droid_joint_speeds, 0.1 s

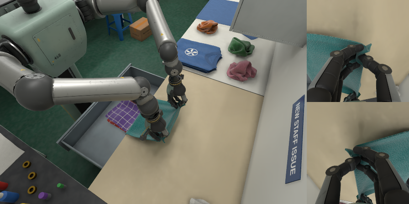R joints 103 11 -119 71 -61 11 -26, 674 -74 879, 20 3 -98, -98 2 -20, 0, tips 0 -3 142, 23 -1 142, 0 15 147, -23 1 143. L joints 103 19 -118 75 -62 9 -31, 673 130 878, 19 -4 -98, 98 1 19, 2, tips 0 10 145, 23 3 145, 0 -10 148, -23 1 144. Torso joints 693. Base. Camera 832 -357 1592, -32 49 -81, 87 49 -4

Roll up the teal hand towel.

[0.19, 0.22, 0.13, 0.48, -0.04, -0.24, 0.20, 1.00, 0.000, 0.000, 0.000, 0.000, 0.000, 0.000, 0.000, 0.000, 0.000, 0.000, 0.000, 0.000, 0.19, 0.18, 0.12, 0.44, -0.09, -0.23, 0.23, 1.00, 0.000, 0.000, 0.000, 0.000, 0.000, 0.000, 0.000, 0.000, 0.000, 0.000, 0.000, 0.000, 0.000, 0.000, 0.000, 0.00]
